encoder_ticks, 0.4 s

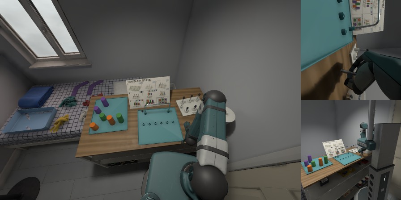R joints 9 78 124 -79 -49, 476 -83 36, 38 -52 -76, 88 47 12, 0, tips 18 36 106, 19 56 108, 6 44 67. Torso joints 815. Base. Camera 13 188 959, 60 12 -79, 20 -98 0
2153,2932,3456,1149,1495,0,18,36,106,19,56,108,6,44,67,815,0,0,2048

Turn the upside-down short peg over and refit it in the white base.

2143,2983,3438,1046,1378,1,18,38,105,19,54,107,6,44,67,815,0,0,2048
